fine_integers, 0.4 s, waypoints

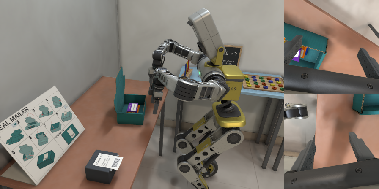R 372 -103 899, 2 -1 -100, 98 21 1, 66. L 377 172 891, 16 2 -99, -15 99 -1, 109. Base. Camera 336 1300 1565, 8 -88 -47, -100 -10 0
37250,-10271,89851,19666,24287,85,6566,37661,17153,89121,-2294,29699,87,10879,0,0,0

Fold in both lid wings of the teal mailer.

40561,-11738,89957,15321,25636,654,6566,44312,18627,90329,771,27743,-859,10879,12,-7,3
